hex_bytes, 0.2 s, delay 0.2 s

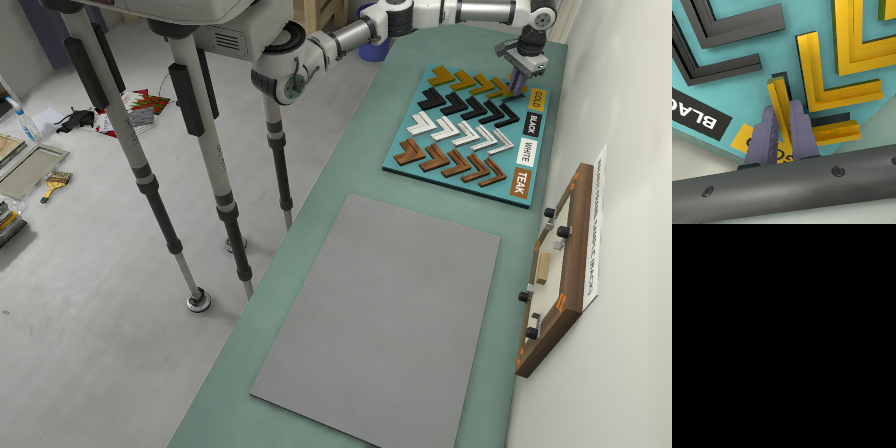R 511 844 1154, -1 100 0, -42 0 91, 13. Base. Camera 896, 0 79 62, 100 0 0

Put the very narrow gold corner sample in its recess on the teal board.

800800800800800800EFD800800800
